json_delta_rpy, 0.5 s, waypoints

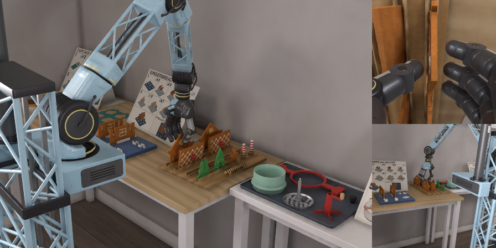R 646 218 121, 0 6 -100, -12 99 6, 24, tips 0 -25 176, 30 22 178, 0 22 178, -30 23 178. Camera -539 -1314 908, 58 73 -35, 79 -62 1

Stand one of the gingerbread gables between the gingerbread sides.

{"arm": {"position": {"x": 0.3, "y": -1.3, "z": -8.2}, "rotation": {"roll": 0.0, "pitch": -0.1, "yaw": 0.0}, "grip": 0.11, "thumb": {"thumb_x": 0.0, "thumb_y": 5.0, "thumb_z": 0.0}, "index": {"index_x": 0.0, "index_y": -5.0, "index_z": 0.0}, "middle": {"middle_x": 0.0, "middle_y": -5.0, "middle_z": 0.0}, "ring": {"ring_x": 0.0, "ring_y": -4.0, "ring_z": 0.0}}}
